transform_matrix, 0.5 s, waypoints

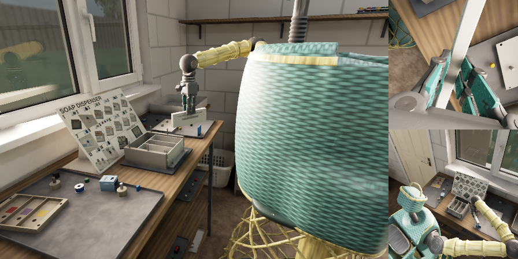R 540 -195 1064, 1 -1 -100, 89 -46 1, 19. Base. Camera -56 735 1397, 48 -79 -37, -85 -52 -1
matrix: 0.457 0.889 0.007 0.540 0.889 -0.457 -0.008 -0.195 -0.004 0.010 -1.000 1.064; gripper: 0.019
base: 0.000 0.000 0.000

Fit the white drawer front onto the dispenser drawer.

matrix: -0.091 0.996 0.001 0.468 0.996 0.091 -0.002 -0.014 -0.002 0.001 -1.000 1.085; gripper: 0.000
